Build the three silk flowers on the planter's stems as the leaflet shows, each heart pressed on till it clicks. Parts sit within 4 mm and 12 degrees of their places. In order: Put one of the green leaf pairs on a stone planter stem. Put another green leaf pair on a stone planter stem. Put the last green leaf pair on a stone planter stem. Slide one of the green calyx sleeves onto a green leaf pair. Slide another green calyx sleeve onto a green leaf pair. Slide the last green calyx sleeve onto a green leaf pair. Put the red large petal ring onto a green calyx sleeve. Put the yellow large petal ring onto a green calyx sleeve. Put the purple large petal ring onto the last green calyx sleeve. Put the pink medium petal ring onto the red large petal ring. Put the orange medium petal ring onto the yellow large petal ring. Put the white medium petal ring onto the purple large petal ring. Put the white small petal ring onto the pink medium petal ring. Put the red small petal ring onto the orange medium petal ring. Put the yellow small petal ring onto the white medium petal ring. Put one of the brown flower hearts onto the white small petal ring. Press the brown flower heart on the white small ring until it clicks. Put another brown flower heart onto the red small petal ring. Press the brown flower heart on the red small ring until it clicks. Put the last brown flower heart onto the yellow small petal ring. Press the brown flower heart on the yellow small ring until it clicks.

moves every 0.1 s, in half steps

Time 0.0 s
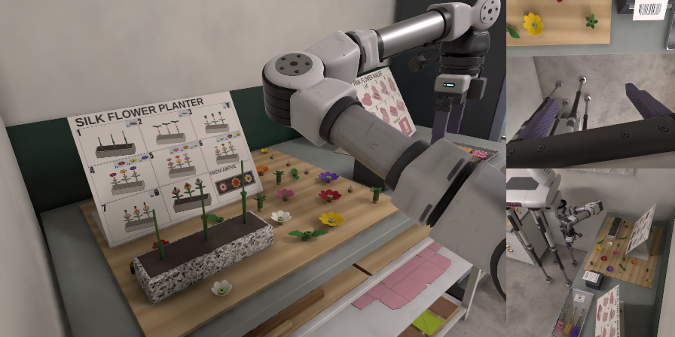C523 R596563405499600500568501574110e516528373

hold
B501498499
B502494497
B504489495
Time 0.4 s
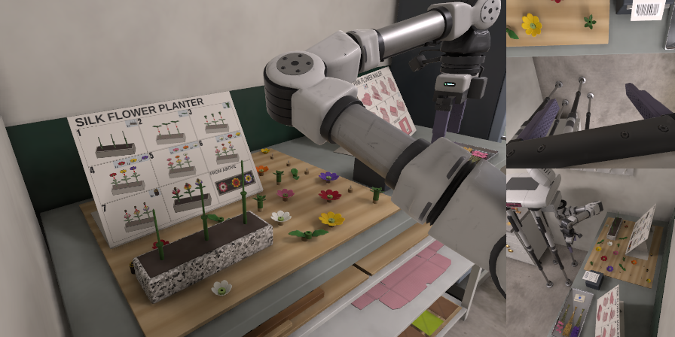C523 R598563407499600500568500573110e517528374

B507483492
B509477489
B511471486
B512467484
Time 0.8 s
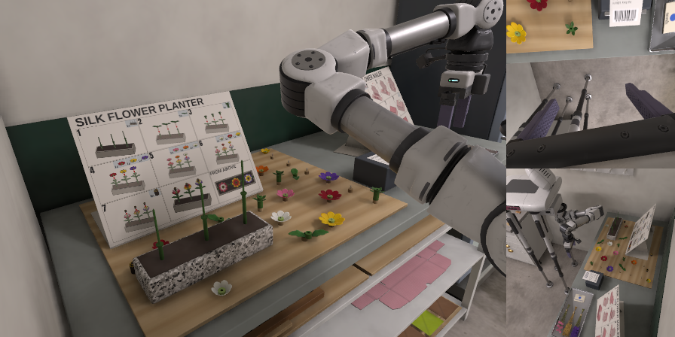C523 R607563418499600500571500571110e524528386

B514464483
B515461482
B516459481
B516457480
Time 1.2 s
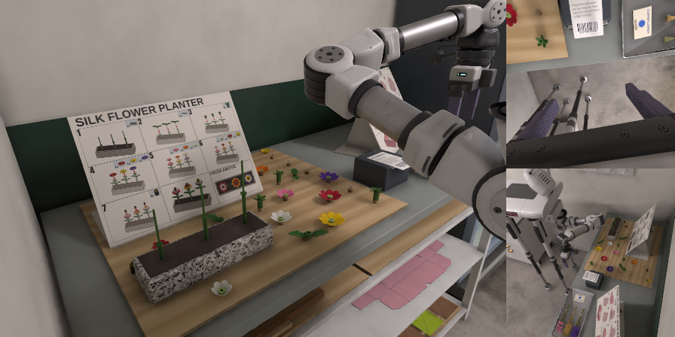C523 R622563435499600500574501567110e537528407

B516456479
B516457479
B515459480
B514461481
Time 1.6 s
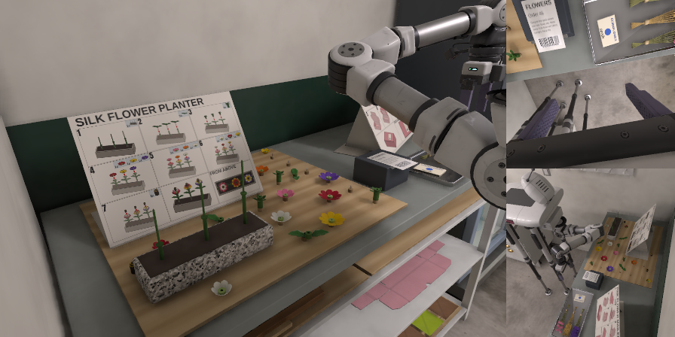C523 R639563452499600500578501562110e553528430

B514463483
B513466484
B511471486
B509476488
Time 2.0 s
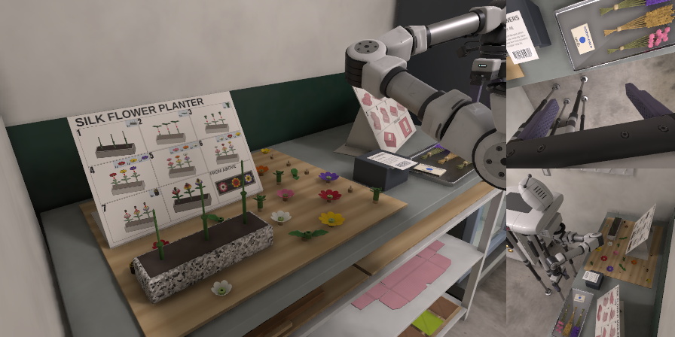C523 R653563464499600500581501559110e567528447

B507481491
B505487494
B503493497
hold
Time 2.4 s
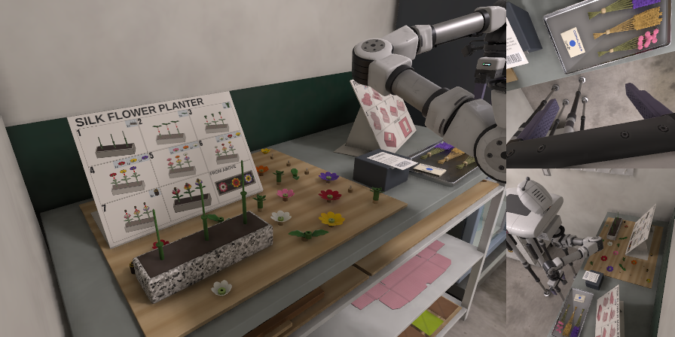C523 R658563468499600500582501557110e573528454

hold
hold
hold
hold
E507500
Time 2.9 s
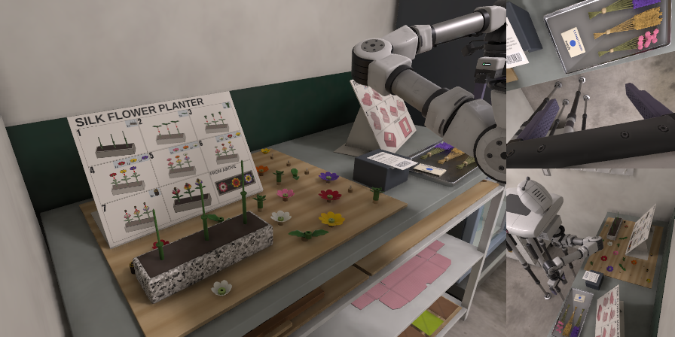C523 R658563468499600500582501557110e573528454

E529501
E562501
E594502
E612503
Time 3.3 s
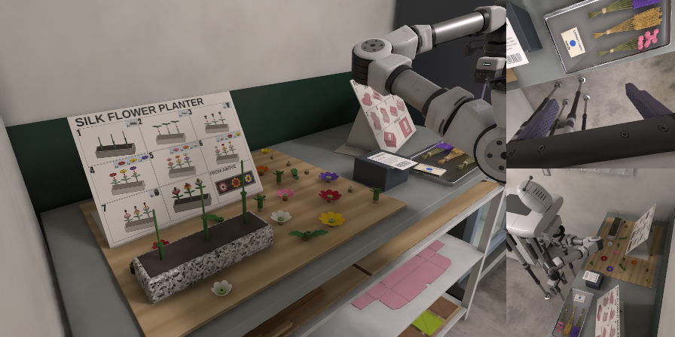C523 R658563468499600500582501557110e573528454

E610503
E587502
E553501
hold
